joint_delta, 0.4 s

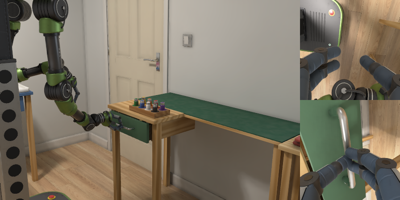R joints -31 -4 56 -139 -52 -30, 530 -88 704, 83 0 -56, -56 2 -83, 0, tips 0 -6 144, 12 2 146, -12 3 146. L joints -43 -28 132 -29 -76 -134, 298 90 862, 1 0 -100, 100 7 1, 29, tips 0 24 146, 12 -22 147, -12 -22 147. Torso joints 644. Base. Camera -547 -1664 1337, 62 75 -24, 77 -64 0

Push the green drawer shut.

R513520476486501511501t500503499i500496498m500497499 L501501499501500499501t500501500i500500500m500500500 B500500500
